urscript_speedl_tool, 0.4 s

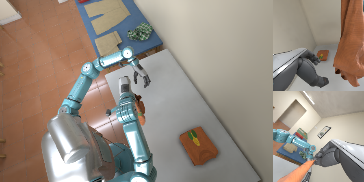R -135 687 391, -4 87 49, -7 -49 87, 0, tips 12 43 125, 21 47 125, 5 51 126. L -87 936 538, -12 91 -39, -87 9 49, 57, tips 15 -11 125, 21 -82 126, 4 -83 125. Base. Camera 2118, -11 88 46, 99 12 0

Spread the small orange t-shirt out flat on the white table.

speedl(in_tool([0.000, 0.000, 0.000, 0.00, 0.00, 0.00]), a=5) # right
rq_move(254) # right
set_thumb([0.000, 0.000, 0.000]) # right
set_index([0.000, 0.000, 0.000]) # right
set_middle([0.000, 0.000, 0.000]) # right
speedl(in_tool([0.065, -0.043, 0.051, 0.00, 0.01, -0.05]), a=5) # left
rq_move(104) # left
set_thumb([0.000, 0.000, 0.000]) # left
set_index([0.000, 0.000, 0.000]) # left
set_middle([0.000, 0.000, 0.000]) # left
set_base([0.000, 0.000, 0.000])
